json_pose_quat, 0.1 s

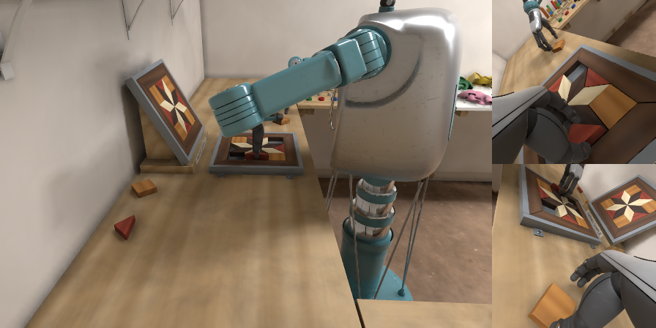R 498 -249 45, 0 0 -100, 27 96 0, 68, tips 15 5 124, 21 88 125, 4 88 125. L 373 155 48, -6 9 -99, -47 88 11, 29, tips 15 -25 124, 21 -68 125, 4 -70 125. Base. Camera -129 998 519, 48 -74 -47, -84 -54 0
{"right": {"position": [0.498, -0.249, 0.045], "rotation": [0.002, -0.138, -0.990, 0.001], "gripper": 0.068, "thumb": [0.015, 0.005, 0.124], "index": [0.021, 0.088, 0.125], "middle": [0.004, 0.088, 0.125]}, "left": {"position": [0.373, 0.155, 0.048], "rotation": [0.020, 0.242, -0.969, -0.051], "gripper": 0.029, "thumb": [0.015, -0.025, 0.124], "index": [0.021, -0.068, 0.125], "middle": [0.004, -0.070, 0.125]}, "base": [0.000, 0.000, 0.000]}

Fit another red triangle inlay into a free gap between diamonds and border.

{"right": {"middle": [0.004, 0.089, 0.125]}, "left": {"position": [0.372, 0.157, 0.043], "rotation": [0.012, 0.242, -0.970, -0.017], "gripper": 0.014, "thumb": [0.016, -0.035, 0.122], "index": [0.021, -0.062, 0.124], "middle": [0.004, -0.065, 0.124]}}
